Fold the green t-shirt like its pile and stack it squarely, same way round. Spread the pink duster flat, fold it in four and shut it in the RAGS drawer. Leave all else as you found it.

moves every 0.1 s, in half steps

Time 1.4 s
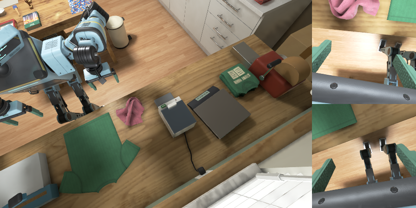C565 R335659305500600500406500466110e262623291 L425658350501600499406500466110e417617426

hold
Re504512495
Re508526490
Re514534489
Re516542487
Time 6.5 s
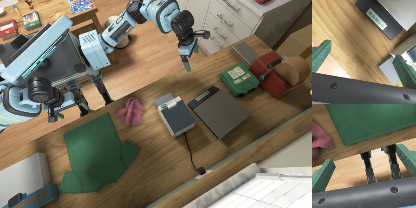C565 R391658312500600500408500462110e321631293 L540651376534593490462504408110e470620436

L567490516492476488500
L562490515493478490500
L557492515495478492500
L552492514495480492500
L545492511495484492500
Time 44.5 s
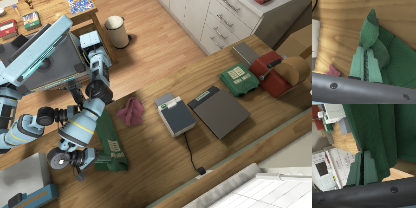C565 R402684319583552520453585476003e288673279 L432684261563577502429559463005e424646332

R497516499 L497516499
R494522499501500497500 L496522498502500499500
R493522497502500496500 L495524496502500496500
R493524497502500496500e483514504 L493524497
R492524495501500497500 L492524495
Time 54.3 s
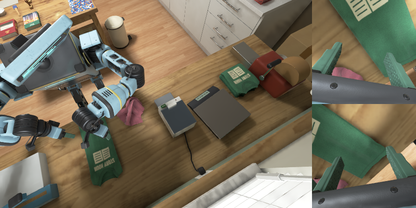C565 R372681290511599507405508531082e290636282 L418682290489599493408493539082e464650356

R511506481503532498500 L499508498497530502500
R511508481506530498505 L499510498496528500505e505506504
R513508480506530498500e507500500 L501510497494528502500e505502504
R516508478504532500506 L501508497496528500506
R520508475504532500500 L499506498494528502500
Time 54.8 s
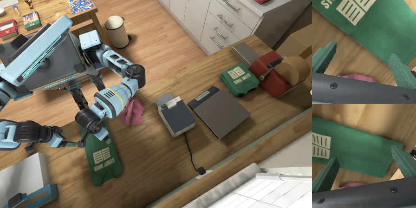C565 R376683285514599508419507558093e291637282 L418684289486599492423494563093e465651356

R520518475507530500505 L499516498496526500505
R521514474506530498500 L500512496496526500500
R523516476504530500505 L499514498496526500505
R522518479504528500500 L499514498494526502500
R521518481504528500504 L502514499494524502504
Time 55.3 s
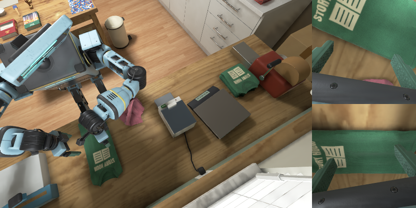C565 R381687278517598509439503579107e296640282 L417688289483598491441497581107e465655356

R520520483504526500500 L501518497496524500500
R519522485504526500503 L499520498496522500503
R516524487504522500500 L499520498496520500500
R513524491503516501500 L499522498497514499500
R513532494502510499500 L499532498498508501500
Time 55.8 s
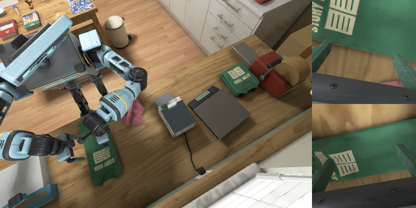C565 R386694275518598509456500590110e300643282 L417694288482598491456500590110e466659357

R513542494 L499542498e505516504
R511548495500500500500e512516500 L499548498e502518503
R509544499 L497544499e501518502
R506524498 L497526499
R500512500 L500512500
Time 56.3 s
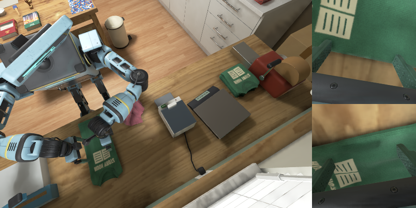C565 R388704274518598509456500590110e303648281 L417704288481598491457500590110e467663358

hold
R500500500
R500502500 L501502502
R500510500 L500510500
R500520500 L500520500
R501528502 L498526501
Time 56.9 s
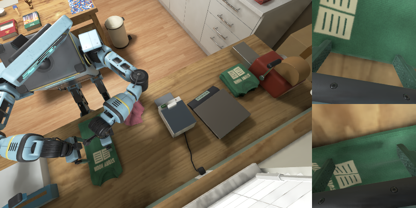C565 R388706274519598509456500590110e303649281 L417706288481598491457500590110e467665358

R501530502 L498528501
R501530502 L500530500
R501530502 L501530502
R501528502 L501526502502500499500
R500524500 L498524501
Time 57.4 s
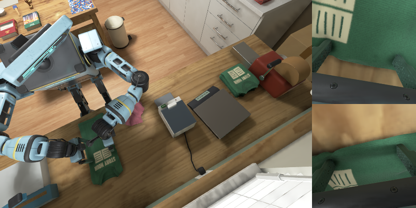C565 R389713274519598509456500590110e303652281 L417713288481598491457500590110e467668358

R500520500500502500500 L498518501
R500518500 L501514502
R497514499 L501512502
R497512499 L501510502
R499510498
L501508502
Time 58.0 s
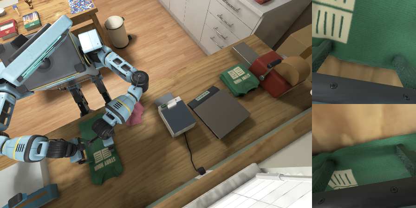C565 R389713274519598509457500590110e303653281 L417713288482598491457500590110e467668358

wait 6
R497508499500500500490 L501508502502500499490
R497510499500500500490 L501508502502500499490
R499510498500500500490
L500508500501500502503
hold
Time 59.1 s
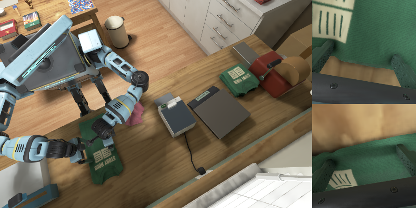C565 R389713274520598509457500590103e303653281 L417713288482598491457501590103e467668359

R499508498498500501490
R499508498498500501503
hold
R499510498
hold
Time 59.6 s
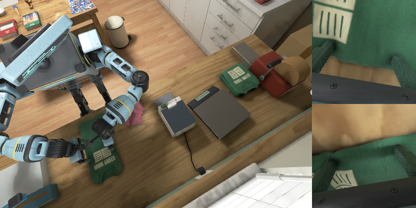C565 R388713274519598509457500590103e303653281 L417713288481598491457501590103e467668359

R500508500500500500490 L500508500502500499490
R499508498500500500490 L500508500502500499490
R499510498498500501496
R499510498498500501503 L502508499501500502503
R499508498501500502492 L502508499501500502495
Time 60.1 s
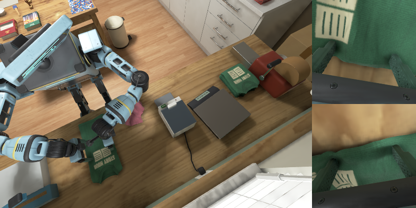C565 R388713274519598509457500590096e303653281 L417713288481598491457500590096e467668359

R499510498500500500490
R499510498498500501494
R499508498498500501503
R500510500500500500493 L500508500502500499492
R500510500500502500490
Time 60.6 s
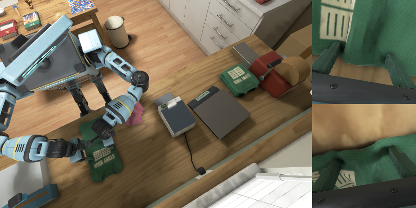C565 R388713275519598509457500590079e303653281 L417713288482598491457501590081e467668358

R499508498500502500496
R501508497500500500503
R501510497500500500492 L500508500501500502493
R499510498498500501490
hold
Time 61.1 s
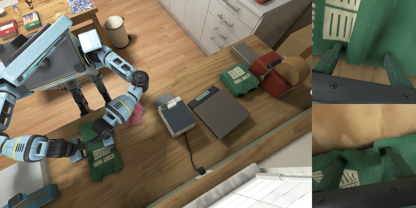C565 R388713274519598509457500590072e303653281 L417713288481598491457500590074e467668359

R499508498500500500503
R501508497500500500494 L500508500502500499492
R501510497500500500490
R499510498498500501490
R499510498498500501503
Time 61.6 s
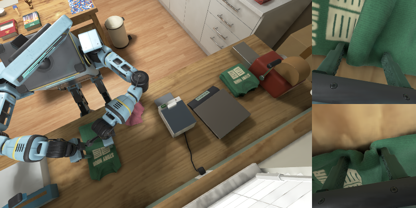C565 R388713274519598509457501590059e303653281 L417713288482598491457501590066e467668358

hold
R499508498 L500510500
R500508500501500502500 L500508500501500502503
hold
R499510498500500500490 L500508500500500500490
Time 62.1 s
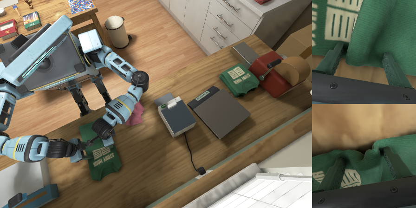C565 R388713274519598509457500590068e303653281 L417713288481598491457500590069e467668359

R499510498500500500490 L500508500502500499490
R499508498500500500495 L500508500502500499490
R499510498500500500503
R500510500500500500492 L502508499501500502495
R500510500501500502490
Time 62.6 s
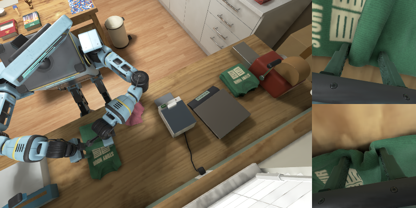C565 R388713274519598509457500590051e302653281 L417713288481598491457500590053e467668358

hold
R499508498498500501503
R499508498
hold
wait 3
R499508498500500500490 L500508500502498499490
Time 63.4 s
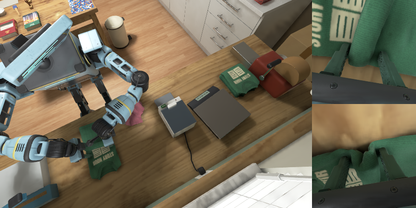C565 R388713274519598509457500590054e303653281 L417713288481598491457500590053e467669359

R499508498500500500490 L500508500502498499490
R499508498501500502490 L501508502500500500496
L501506502500500500503
R501508497500502500493 L502506499502500499492
L502506499502500499490
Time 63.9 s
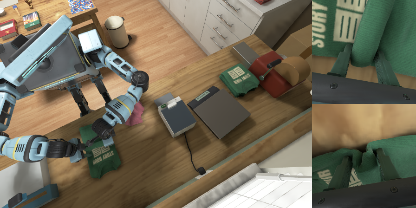C565 R388713274519598509457500590038e303653281 L417713288482598491456501590037e467668359

L500506500
L500506500501500502503
R499506498500500500493 L500506500501500502494
hold
R499508498
hold
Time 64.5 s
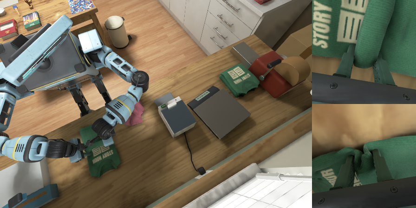C565 R388713274520598509457500590031e302653281 L417713288481598491456500590031e467669359

R499508498499500503492 L500506500502500499492
hold
hold
R499506498500500500500
R500506500500500500493 L500506500500500500493
